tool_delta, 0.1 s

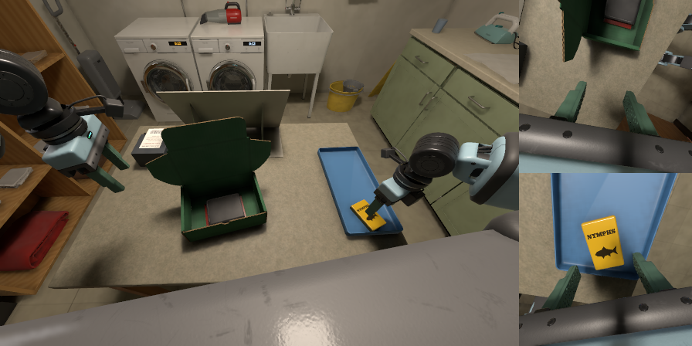R 350 489 269, -1 100 -1, 90 1 43, 76. L -305 329 255, 14 99 2, 26 -2 -97, 54. Base. Head -10 52. Camera 576, 0 78 62, 100 0 0

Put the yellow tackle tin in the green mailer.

R511500527500500500500 L500499500 B500500500 E501500
